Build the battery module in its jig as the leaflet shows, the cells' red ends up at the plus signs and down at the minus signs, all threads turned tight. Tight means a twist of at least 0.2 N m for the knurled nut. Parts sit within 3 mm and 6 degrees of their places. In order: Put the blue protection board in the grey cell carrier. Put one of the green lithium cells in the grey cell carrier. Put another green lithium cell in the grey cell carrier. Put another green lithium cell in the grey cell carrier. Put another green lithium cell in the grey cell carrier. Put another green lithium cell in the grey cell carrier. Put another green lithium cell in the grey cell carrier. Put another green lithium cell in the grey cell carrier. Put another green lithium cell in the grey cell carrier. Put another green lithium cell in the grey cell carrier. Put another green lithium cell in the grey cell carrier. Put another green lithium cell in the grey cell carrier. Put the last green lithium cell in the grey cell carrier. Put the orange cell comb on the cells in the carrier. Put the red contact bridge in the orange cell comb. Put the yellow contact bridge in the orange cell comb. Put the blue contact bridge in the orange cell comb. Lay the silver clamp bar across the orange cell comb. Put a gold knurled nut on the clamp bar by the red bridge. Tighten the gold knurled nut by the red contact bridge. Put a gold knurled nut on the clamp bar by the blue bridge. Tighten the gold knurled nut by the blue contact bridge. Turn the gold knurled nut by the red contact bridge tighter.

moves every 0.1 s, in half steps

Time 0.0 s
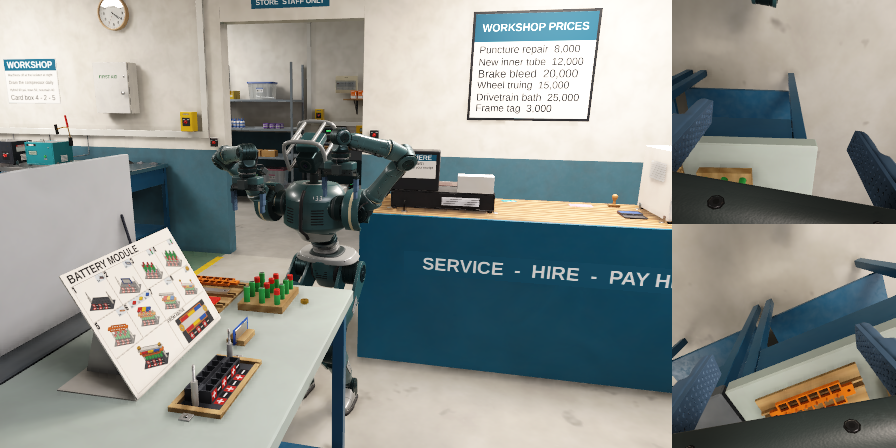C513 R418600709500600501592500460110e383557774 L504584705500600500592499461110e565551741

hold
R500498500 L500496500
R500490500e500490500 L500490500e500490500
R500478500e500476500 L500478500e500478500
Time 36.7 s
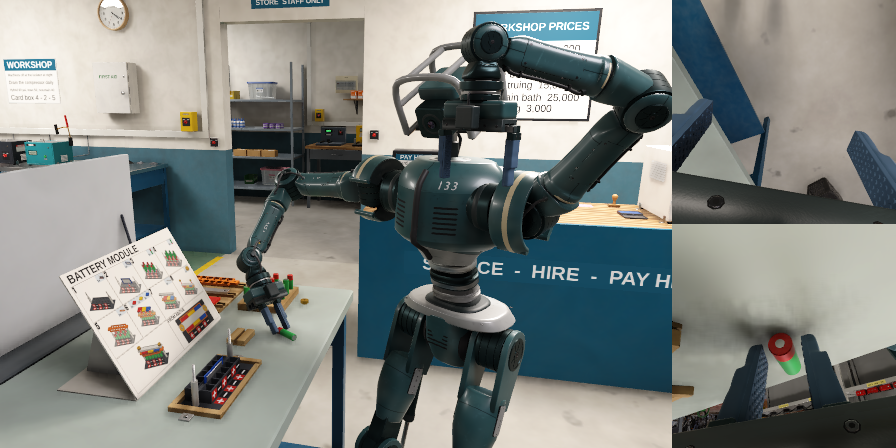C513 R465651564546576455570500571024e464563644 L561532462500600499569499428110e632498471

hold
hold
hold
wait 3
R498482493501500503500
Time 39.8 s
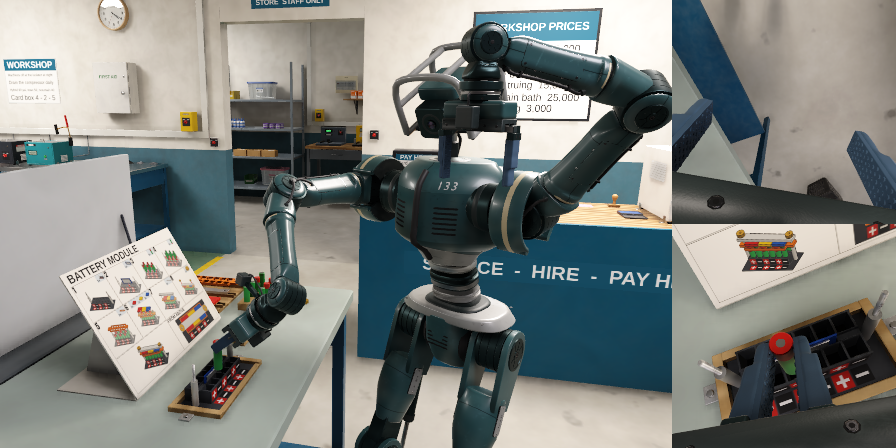C513 R438628497429564529537499593017e470554545 L561532462500600499569499428110e632499471

R497534501
R497544501e500542500 Le502500501
R500544500
R500536500
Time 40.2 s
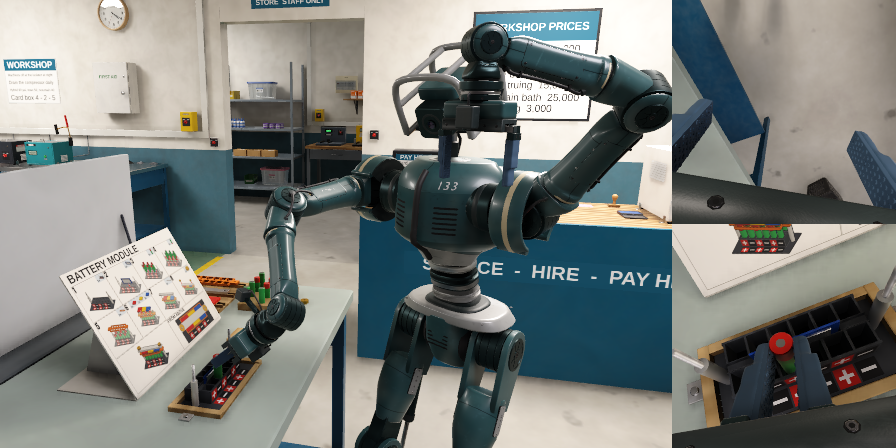C513 R438637497429564529537499593017e471561545 L560532462500600499569499428110e632498472

R500524500
R500512500
R500504500
hold
hold
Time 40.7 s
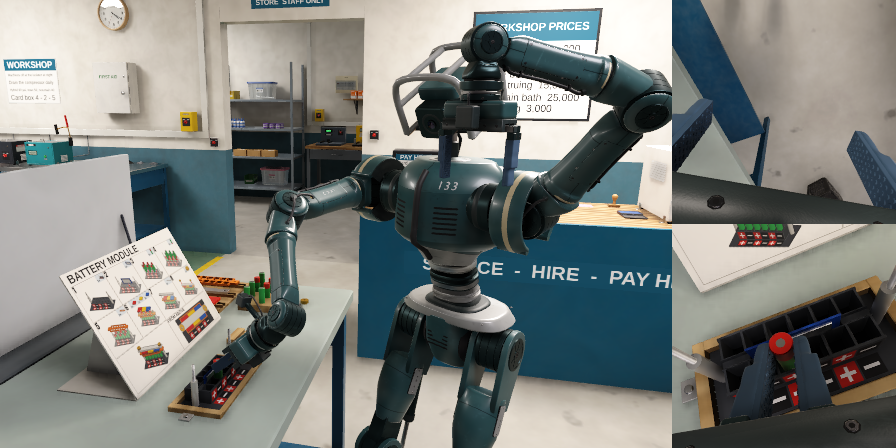C513 R438639497429564529537499593017e472563544 L561532462500600499569499428110e632498472

R500502500501500498510
R500502500501500498506
R500502500
hold
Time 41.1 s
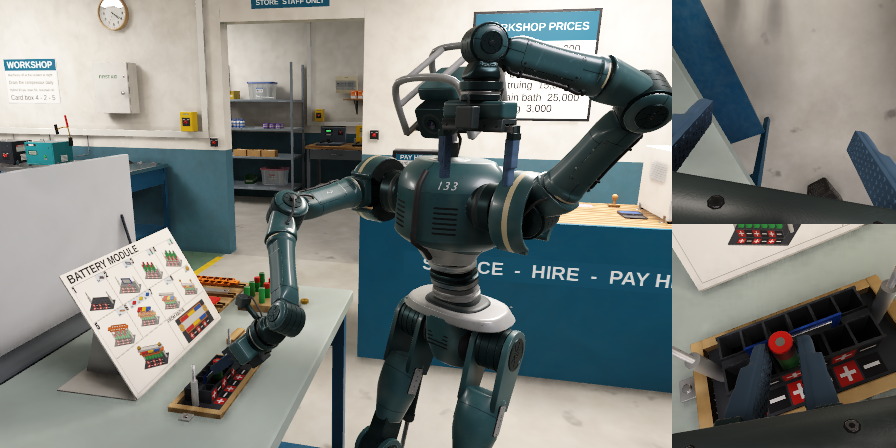C513 R438640497429564529537499593023e472564544 L561532462500600499569499428110e632498472

R500488500
R500466500
R498444510498498499500
R501434526498496499500
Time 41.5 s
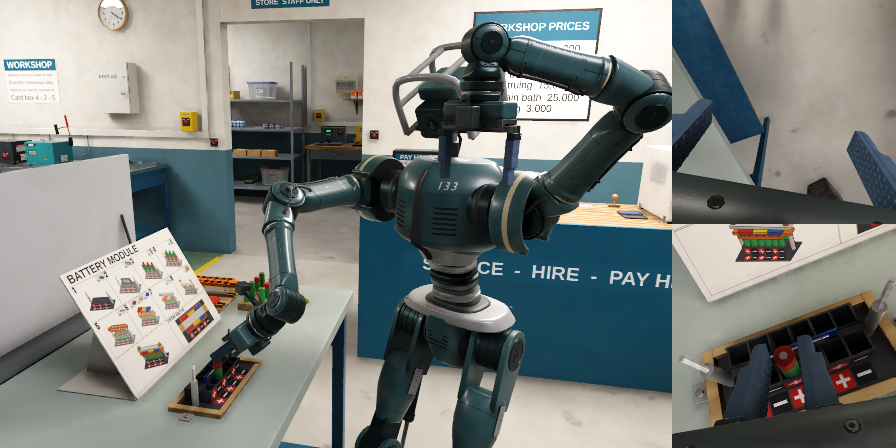C513 R438631499429565528536499593023e469559546 L561532462500600499569499428110e632498472

R502440550500490496508
R502456578499478491500
R501474597498470489500
R504490602498464484500e445464633
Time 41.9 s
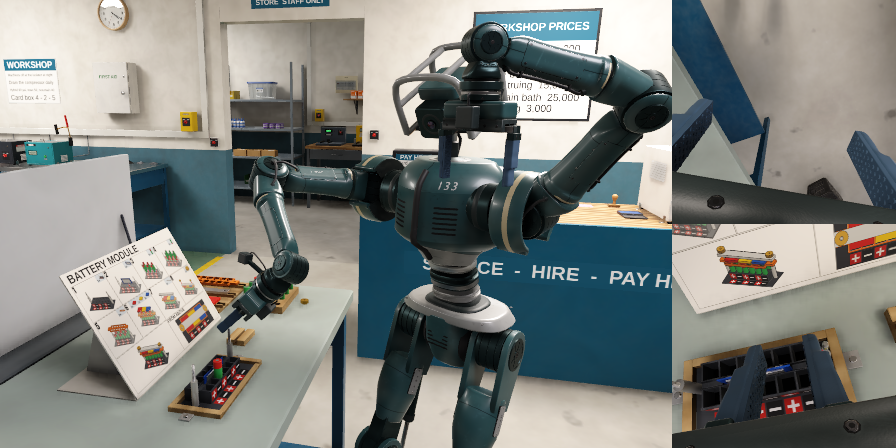C513 R439623516430570515519499598031e458545565 L561532462500600499569499428110e632498471

R507500599498460482500e452488649
R508506602498458482500e463508664
R508508602500460483500e480522670
R508508602502460484500e501538680
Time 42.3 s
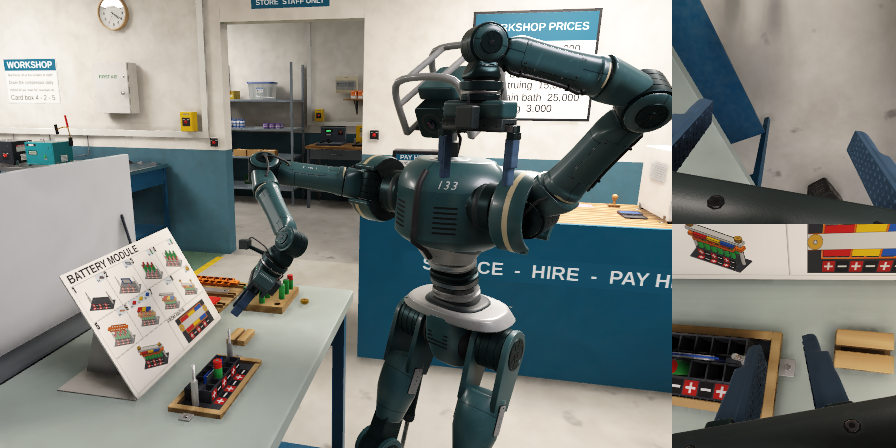C513 R441624537439579493488499599031e450546599 L561532462500600499569499428110e632498471

R508506602504460484500e525546685
R508508602505460482500e552550683
R507506605506458483500e579542678
R509506606508460486500
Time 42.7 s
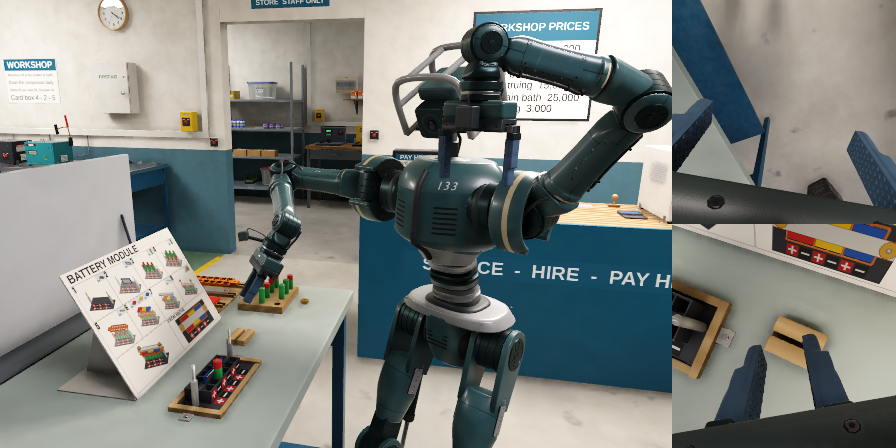C513 R443625559454586479459500591031e461555638 L561532462500600499569499428110e632498472

R510506607508460486500
R509506606509458486500
R508506608511458487500
R510506609513458488500
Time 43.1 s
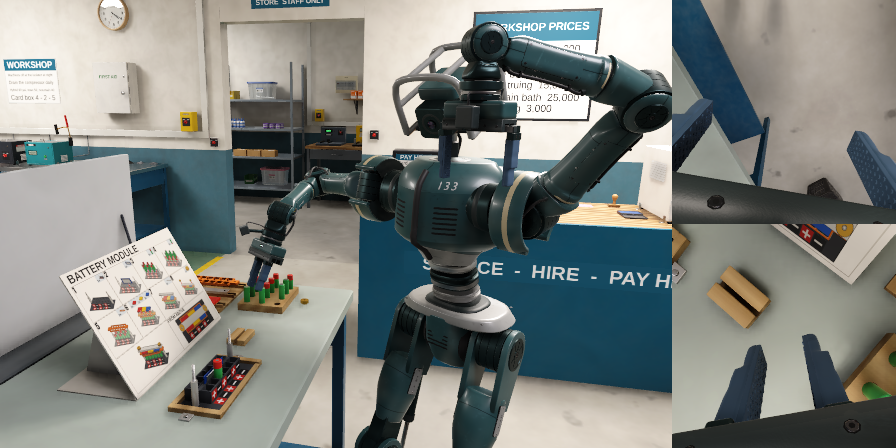C513 R445626582470592474433500575031e486564664 L561532462500600499569499428110e632498472

R510506607513458488500
R507508610515458489500
R508510608514462491500e568500524
R507512605513468494500e565500521
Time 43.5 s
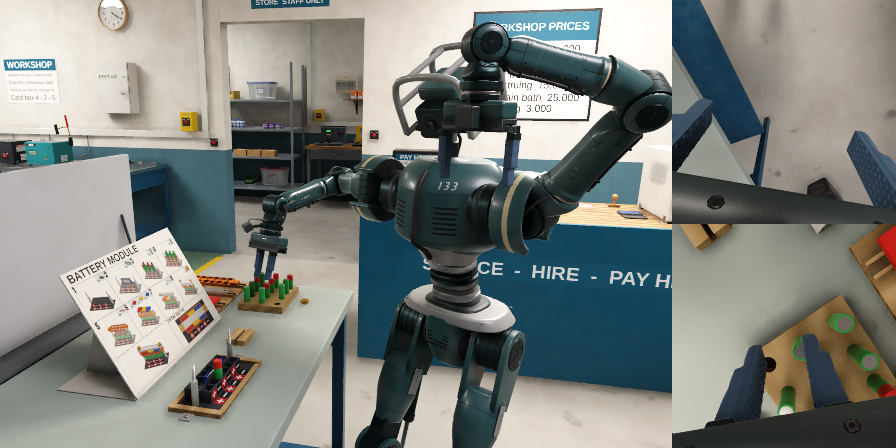C513 R447628605485596476415500553031e504564672 L561532462500600499569499428110e632498472

R506518590510476495500e549502512
R503522563505486498500e532502506
R502518535503494499500
hold
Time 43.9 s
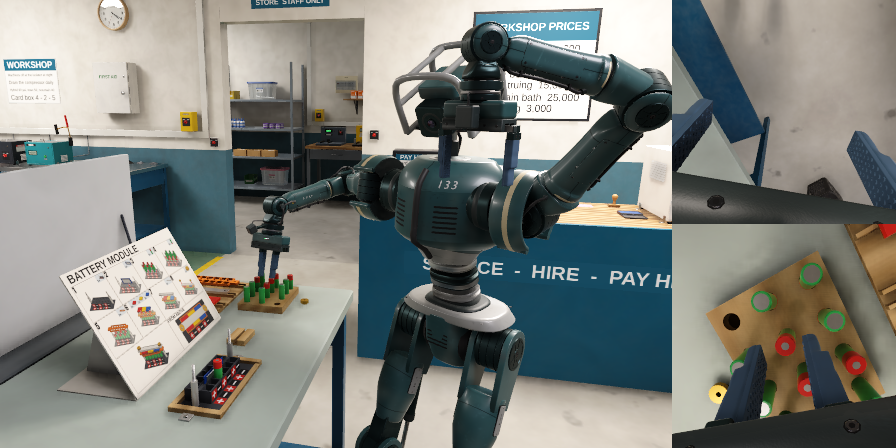C513 R448631618489597478411500545031e513565674 L561532462500600499569499428110e632498471

hold
hold
hold
R500502500514500492500
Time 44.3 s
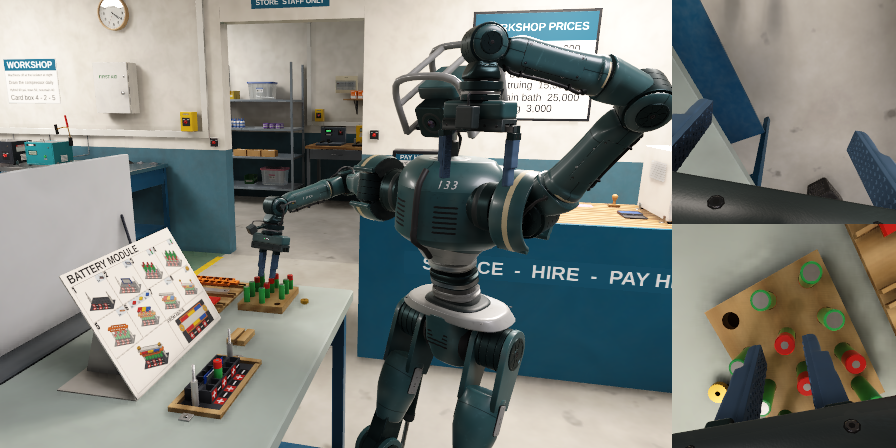C513 R448631618490597479411500545031e513565674 L561532462500600499569499428110e632498471

R500506500528500487500
R499506497534500485500
R499508497527500487500
R500520500516500491500
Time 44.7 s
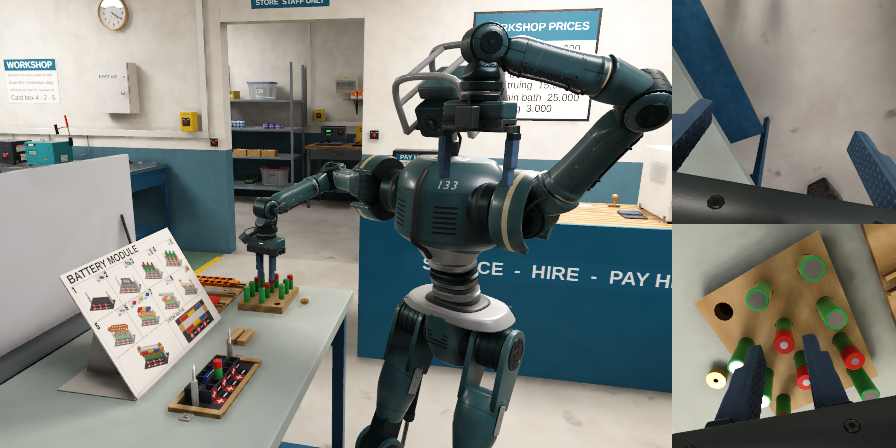C513 R448633617500600500410500545031e499560671 L561532462500600499569499428110e632498471

R502532501
R500534500e491502496
R500530500e494506498
R500518500
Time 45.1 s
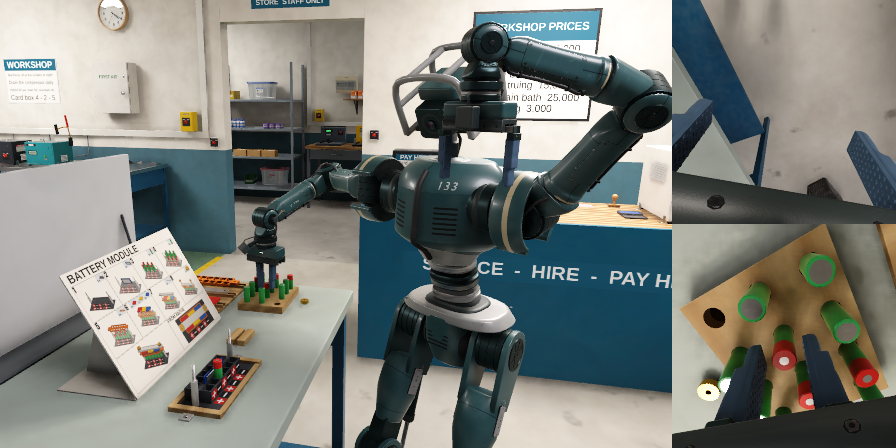C513 R448640617501600501411500545031e496560669 L561532462500600499569499428110e632499472

hold
hold
R500500500500500500469
hold
hold
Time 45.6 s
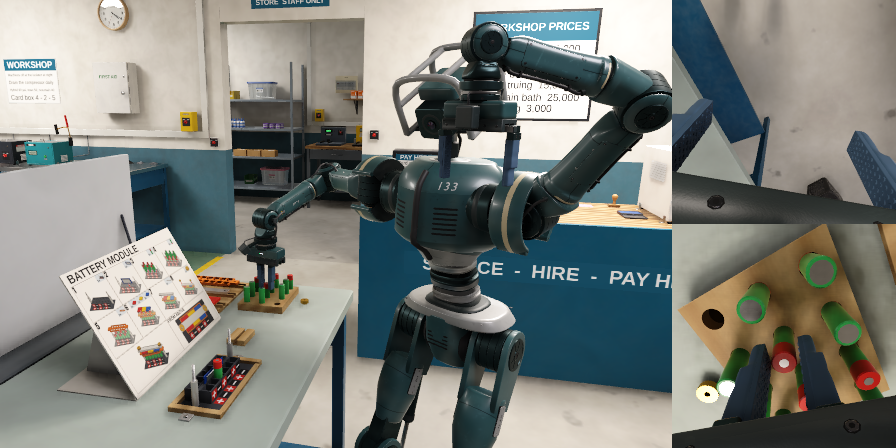C513 R448640617500600501411500545019e495560669 L561532462500600499569499428110e632499472

hold
hold
hold
R500478500
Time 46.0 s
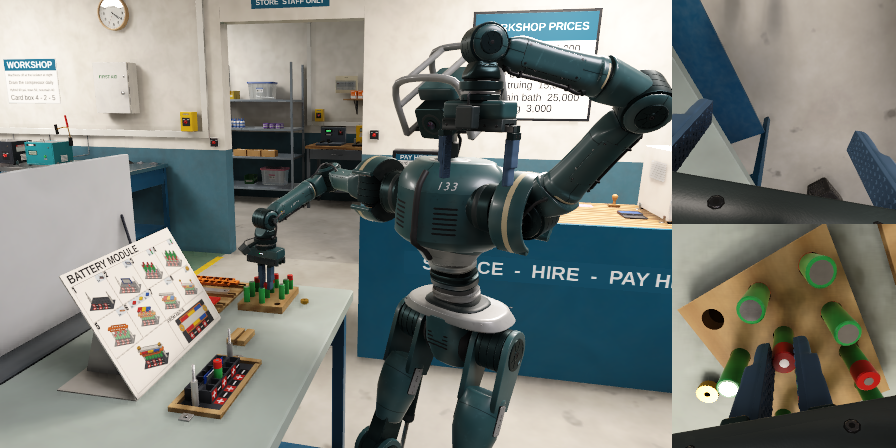C513 R448640617500600501411500545017e495560669 L561532462500600499569499428110e632499472

R501452498
R501424496
R500408489e509508504
R498404467500498500500
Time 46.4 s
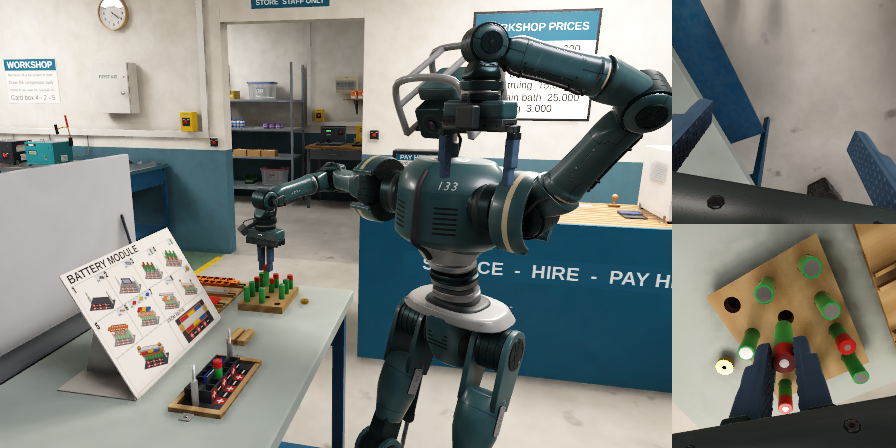C513 R448623615500600501411500545017e498561670 L561532462500600499569499428110e632499472

R494416444
R492438420501496498500
R490460402501494498500
R491480394500494500500
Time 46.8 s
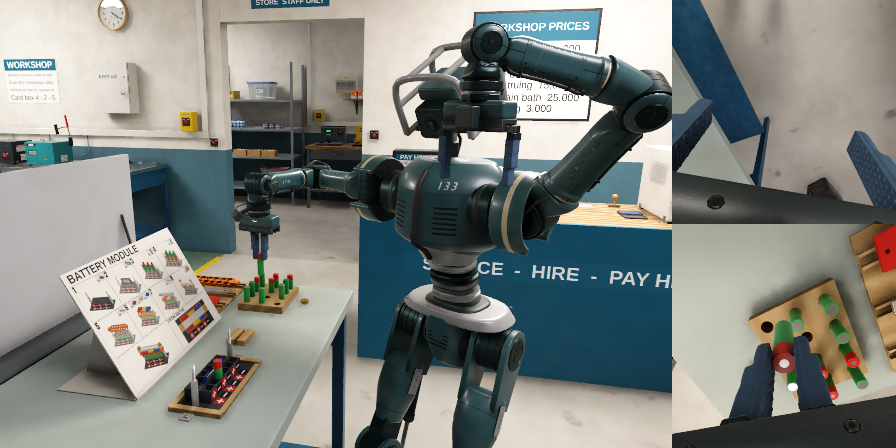C513 R446611597501600502409500541017e485559663 L561532462500600499569499428110e632498472

R490492391500494500500
R491500389498494499500
R491502389498494499500
R490502391497492501500
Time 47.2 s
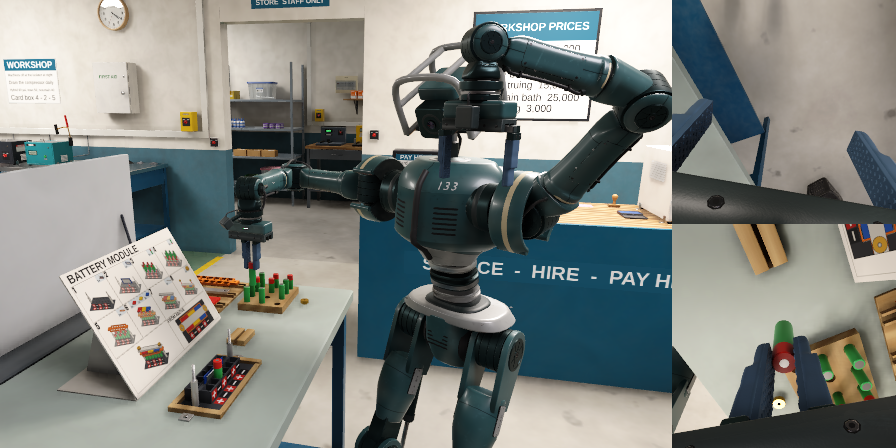C513 R444611574501600501407500537017e467557647 L561532462500600499569499428110e632498472

R490502391499492502500e439486408
R490502391500494500500e446486402
R488502391500494500500e453486399
R490502391497494501500
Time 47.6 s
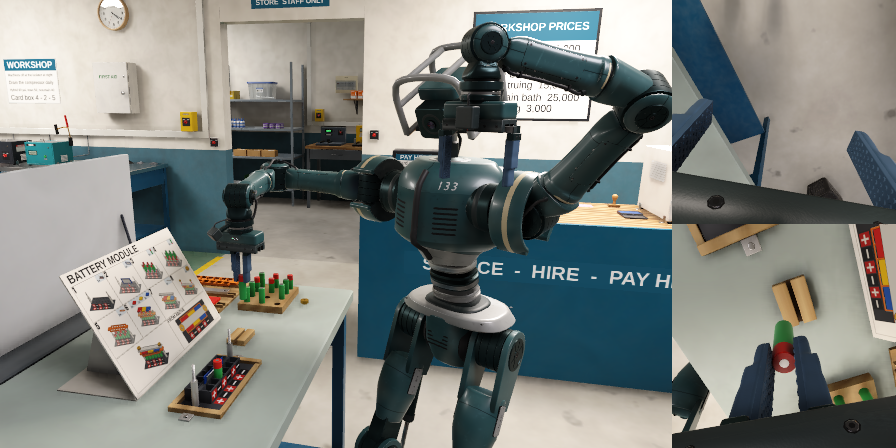C513 R441611550501600502405500533017e455554626 L561532462500600499569499428110e632499472

R490500391497494501500
R490500391500494500500
R490502391500492500500
R490504391497492501500
